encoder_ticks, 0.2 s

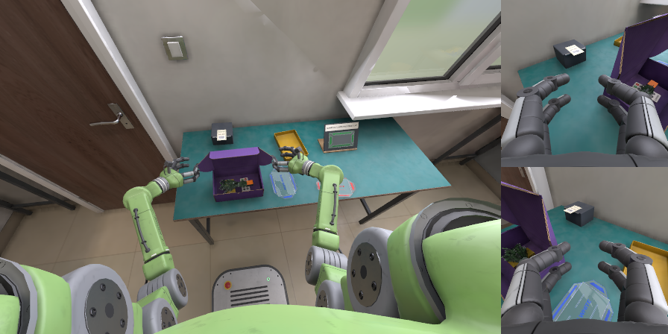R joints 23 -16 38 74 84 -78 37, 590 -197 148, 73 56 -38, 62 -78 4, 42, tips 18 -28 146, 18 30 146, -18 30 146, -18 -30 147. L joints 23 -12 26 84 83 -78 41, 586 194 147, 74 -56 -38, -61 -79 -4, 42, tips 18 28 146, 18 -30 147, -18 -30 147, -18 30 146. Torso joints 748. Base. Camera 102 -9 803, 56 -7 -83, -12 -99 0
2313,1860,2482,2892,3006,1163,2474,42,18,-28,146,18,30,146,-18,30,146,-18,-30,147,2309,1909,2346,3008,2992,1158,2509,42,18,28,146,18,-30,147,-18,-30,147,-18,30,146,748,0,0,2048

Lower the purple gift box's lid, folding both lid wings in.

2283,1791,2491,2950,2973,1221,2482,44,18,-30,147,18,30,146,-18,30,146,-18,-31,147,2275,1845,2353,3065,2949,1218,2521,44,18,31,146,18,-31,147,-18,-31,147,-18,30,147,748,0,0,2048
